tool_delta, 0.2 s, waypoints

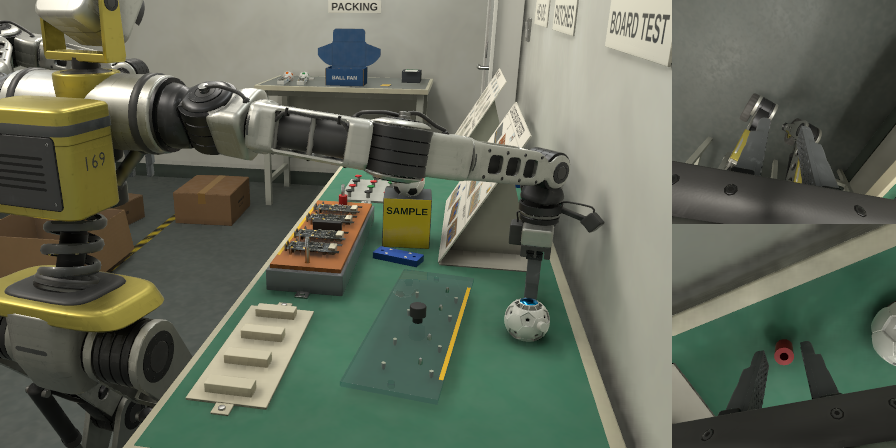R 338 461 984, 0 100 0, -33 0 -94, 36. L -429 352 1345, 0 100 0, 100 0 -1, 30. Base. Camera 1291, 0 33 94, 100 0 0

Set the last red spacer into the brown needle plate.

R500500513500500500500 L500500500500500500500 B500500500
